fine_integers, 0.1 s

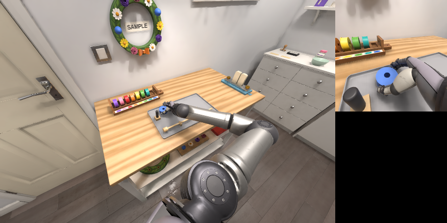R 442 -441 20, 65 28 -71, 40 -92 0, 52, tips 13 6 105, 20 70 105, 6 71 106, -8 34 55. Base. Head -50 45. Camera 101 -65 517, 45 -54 -71, -77 -64 0
44193,-44077,2024,-27106,-5605,-11168,5177,1287,613,10481,2005,7029,10542,569,7070,10551,-815,3391,5510,0,0,0,-8808,7924

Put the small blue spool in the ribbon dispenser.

44199,-44082,1992,-27101,-5599,-11163,3485,1387,2313,10281,1905,6129,10442,469,6270,10351,-815,3391,5223,1,1,0,-8801,7921
